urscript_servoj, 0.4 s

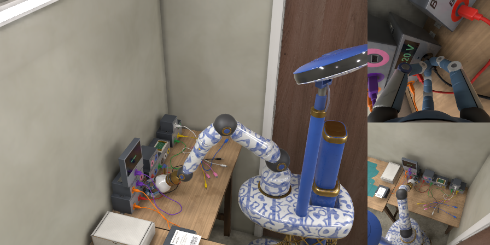R joints -20 42 -6 111 -146 27 -14, 678 98 875, 80 -8 -59, -59 6 -81, 0, tips 0 -2 143, 11 4 146, -10 3 146. Torso joints 507. Base. Camera 140 1453 2189, 20 -82 -54, -98 -21 -4
servoj([-0.3514, 0.7322, -0.0971, 1.9319, -2.5557, 0.4796, -0.2459])
rq_move(255)
set_thumb([0.000, -0.002, 0.143])
set_index([0.011, 0.004, 0.146])
set_middle([-0.010, 0.003, 0.146])
set_torso([0.507])
set_base([0.000, 0.000, 0.0000])

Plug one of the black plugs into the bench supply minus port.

servoj([-0.3494, 0.7351, -0.0966, 1.9279, -2.5568, 0.4789, -0.2463])
rq_move(249)
set_thumb([0.000, 0.006, 0.138])
set_index([-0.009, -0.006, 0.134])
set_middle([0.009, -0.006, 0.133])
set_base([0.000, 0.000, 0.0001])
